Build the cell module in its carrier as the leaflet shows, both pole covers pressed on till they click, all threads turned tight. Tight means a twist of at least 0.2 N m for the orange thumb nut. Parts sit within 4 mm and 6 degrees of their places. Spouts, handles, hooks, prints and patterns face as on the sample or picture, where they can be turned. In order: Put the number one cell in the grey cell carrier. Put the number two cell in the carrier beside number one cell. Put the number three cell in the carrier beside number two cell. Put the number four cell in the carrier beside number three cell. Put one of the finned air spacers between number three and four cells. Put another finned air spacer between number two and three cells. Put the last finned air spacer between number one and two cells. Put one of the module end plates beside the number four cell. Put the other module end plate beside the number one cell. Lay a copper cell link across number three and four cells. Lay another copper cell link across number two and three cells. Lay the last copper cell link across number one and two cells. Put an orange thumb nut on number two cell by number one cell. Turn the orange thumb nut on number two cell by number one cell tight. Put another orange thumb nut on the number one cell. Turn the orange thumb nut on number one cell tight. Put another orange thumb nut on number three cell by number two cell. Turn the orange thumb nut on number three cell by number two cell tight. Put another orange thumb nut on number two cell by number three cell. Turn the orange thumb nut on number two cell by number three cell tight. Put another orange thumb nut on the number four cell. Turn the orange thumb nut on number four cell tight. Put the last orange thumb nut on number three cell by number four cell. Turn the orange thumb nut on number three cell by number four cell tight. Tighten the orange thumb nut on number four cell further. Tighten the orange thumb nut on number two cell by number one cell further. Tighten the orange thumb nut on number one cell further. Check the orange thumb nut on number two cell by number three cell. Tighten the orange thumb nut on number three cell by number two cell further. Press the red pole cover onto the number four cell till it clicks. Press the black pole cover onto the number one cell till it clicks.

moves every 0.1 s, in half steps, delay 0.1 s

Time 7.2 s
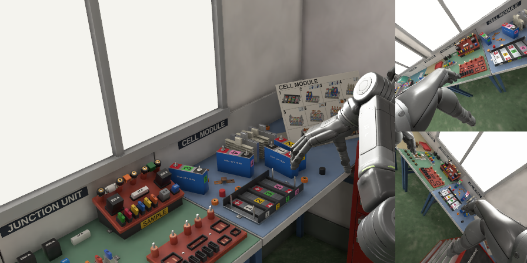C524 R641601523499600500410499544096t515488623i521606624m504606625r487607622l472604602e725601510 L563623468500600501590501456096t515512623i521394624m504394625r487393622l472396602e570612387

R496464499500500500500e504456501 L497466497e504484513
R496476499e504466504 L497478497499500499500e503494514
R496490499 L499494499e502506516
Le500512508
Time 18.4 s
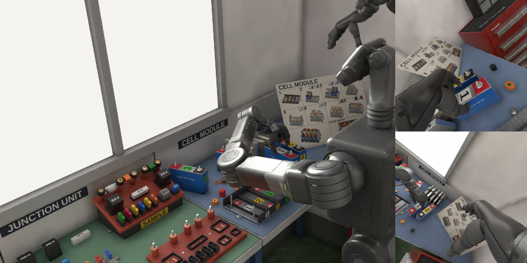C524 R627596624500600500431500573096t515488623i521606624m504606625r487607622l472604602e703591581 L568690617517598511420520444030t515484624i515422626m506457575r490459566l478461560e517656527

hold
L500502497
hold
hold
Lt500498500i500502500
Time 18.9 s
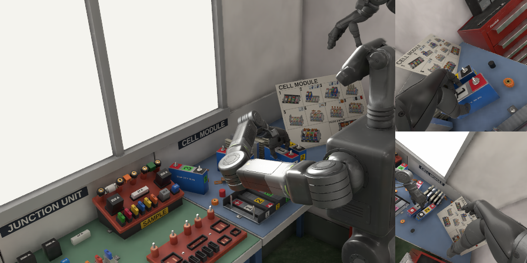C524 R627596624500600500431500573096t515488623i521606624m504606625r487607622l472604602e703591581 L568693617517598511420520444030t515484624i515422626m506457575r490459566l478461560e517659527

Lt500492500i500508500
Lt500488500i500512500
Lt500489500i500509500
Lt501489498i502513497m500500499r500500499l500500499
Lt503472490i505530489m500500497r500500497l501500497
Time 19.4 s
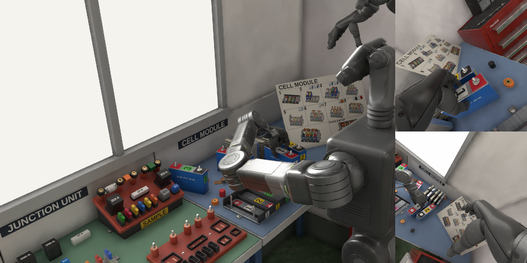C524 R627596624500600500431500573096t515488623i521606624m504606625r487607622l472604602e703591581 L568693617517598511420520444021t515478625i514426626m506457574r490459566l478461560e517658527

Lt505458481i508543479
Li506543480m500500497r500500497l501499497
Lt505456480i507545478m500500497r500500497
Lt505457480m500500497r500500497l500500498
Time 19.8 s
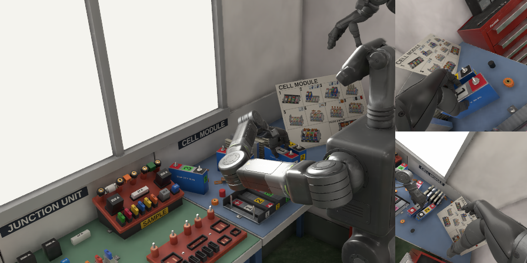C524 R627596624500600500431500573096t515488623i521606624m504606625r487607622l472604602e703591581 L568694617517598511420520444019t515476624i515427625m506457571r490459563l479460556e517658527

Lt505458481m500500497r500500497l500500498
hold
L498484496m500500497r500499497l500499498
L498456496
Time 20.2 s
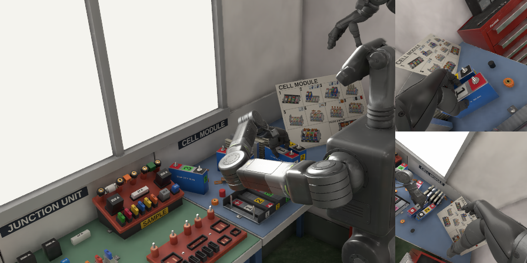C524 R627596624500600500431500573096t515488623i521606624m504606625r487607622l472604602e703591581 L568694617517598511420520444018t516475624i515426625m506457567r490460559l479460554e517658527

L495422493503492500500m500500497r499499498l500499498
L494388486504480498500e465440488
L487382475501470499500m500499498r500499498
L486398468500464500500
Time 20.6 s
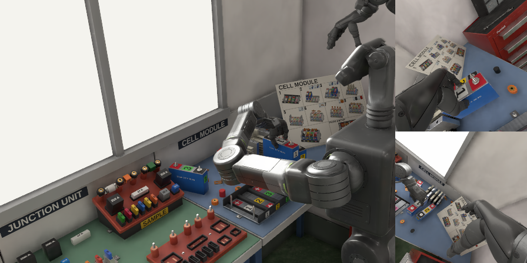C524 R627596624500600500431500573096t515488623i521606624m504606625r487607622l472604602e703591581 L567680616516598513425521437019t516475624i515427625m506456564r490458557l478459552e513653525

L484424467500460500500
L483446468500458500500
L481456470501458499500
L483462471500458500500
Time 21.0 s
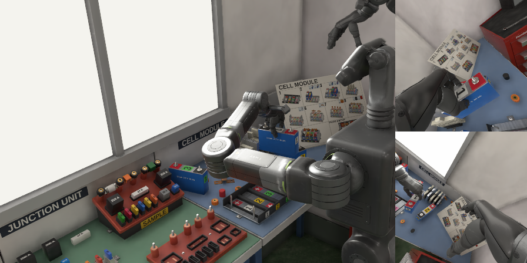C524 R627596624500600500431500573096t515488623i521606624m504606625r487607622l472604602e703591581 L563667610511598517445520419019t516475624i515427625m506455563r490458556l478459551e505642519

L483468468500458500500
L486468468500458500500
L484474467499458499500
L484478470500458500500
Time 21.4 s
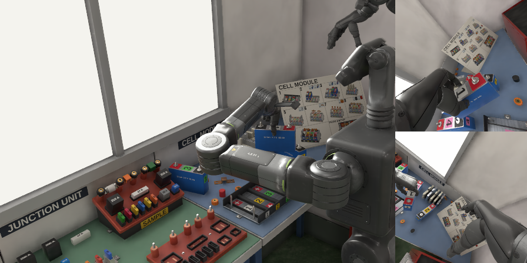C524 R627596624500600500431500573096t515488623i521606624m504606625r487607622l472604602e703591581 L560662605506598519470520407019t516475624i515427625m506455563r490458556l478459551e500635513

L483480468500458500500e494474489
L483482468500458500500e497472492
L483482468500458500500e500476497
L484486470500458500500e503482503
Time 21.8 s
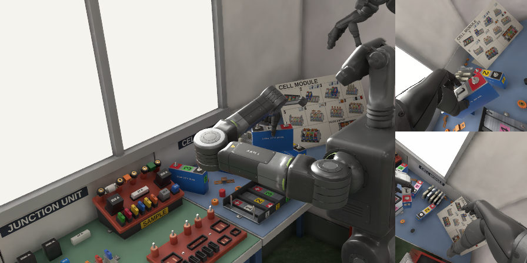C524 R627596624500600500431500573096t515488623i521606624m504606625r487607622l472604602e703591581 L556660599500598520498520402019t516475624i515427625m506455563r490458556l478459551e499631511

L484488470500458500500e504478504
L484488470500458500500e509476508
L484490470500458500500e511482512
L484492470500458500500e512484514
